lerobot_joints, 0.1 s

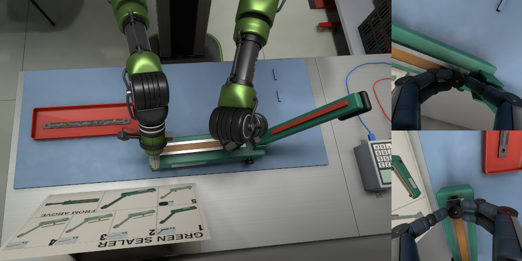R joints -9 21 78 -8 -59 -167, 659 -145 949, -1 0 -100, -100 4 1, 20, tips 0 -23 130, 12 15 131, -12 14 131. L joints -18 46 36 -32 -105 -55, 657 90 950, 0 0 -100, -31 95 0, 19, tips 0 21 130, 12 -16 131, -12 -15 131. Torso joints 757. Base. Camera 877 -109 1756, -31 9 -95, 10 99 6
{"right_j1.pos": -8.8, "right_j2.pos": 20.7, "right_j3.pos": 77.8, "right_j4.pos": -8.1, "right_j5.pos": -59.4, "right_j6.pos": -167.5, "right_grip.pos": 16, "right_thumb_x.pos": 0.0, "right_thumb_y.pos": -22.7, "right_thumb_z.pos": 129.7, "right_index_x.pos": 11.5, "right_index_y.pos": 14.7, "right_index_z.pos": 131.0, "right_middle_x.pos": -11.5, "right_middle_y.pos": 14.4, "right_middle_z.pos": 130.9, "left_j1.pos": -18.3, "left_j2.pos": 45.6, "left_j3.pos": 35.7, "left_j4.pos": -32.2, "left_j5.pos": -105.0, "left_j6.pos": -55.3, "left_grip.pos": 15, "left_thumb_x.pos": 0.0, "left_thumb_y.pos": 20.9, "left_thumb_z.pos": 130.2, "left_index_x.pos": 11.5, "left_index_y.pos": -15.6, "left_index_z.pos": 131.3, "left_middle_x.pos": -11.5, "left_middle_y.pos": -14.8, "left_middle_z.pos": 130.9, "t1.pos": 756.8, "forward.pos": 0.0, "left.pos": 0.0, "turn_left.pos": 0.0}

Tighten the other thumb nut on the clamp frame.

{"right_j1.pos": -9.6, "right_j2.pos": 21.2, "right_j3.pos": 77.1, "right_j4.pos": -12.9, "right_j5.pos": -60.5, "right_j6.pos": -159.8, "right_grip.pos": 13, "right_thumb_x.pos": 0.0, "right_thumb_y.pos": -18.1, "right_thumb_z.pos": 127.7, "right_index_x.pos": 11.5, "right_index_y.pos": 12.9, "right_index_z.pos": 129.5, "right_middle_x.pos": -11.5, "right_middle_y.pos": 12.9, "right_middle_z.pos": 129.4, "left_j1.pos": -18.6, "left_j2.pos": 43.5, "left_j3.pos": 39.6, "left_j4.pos": -34.5, "left_j5.pos": -103.5, "left_j6.pos": -61.3, "left_grip.pos": 3, "left_thumb_x.pos": 0.0, "left_thumb_y.pos": 14.9, "left_thumb_z.pos": 127.2, "left_index_x.pos": 11.5, "left_index_y.pos": -12.7, "left_index_z.pos": 129.7, "left_middle_x.pos": -11.5, "left_middle_y.pos": -12.9, "left_middle_z.pos": 129.4, "t1.pos": 756.8, "forward.pos": 0.1, "left.pos": 0.0, "turn_left.pos": 0.0}
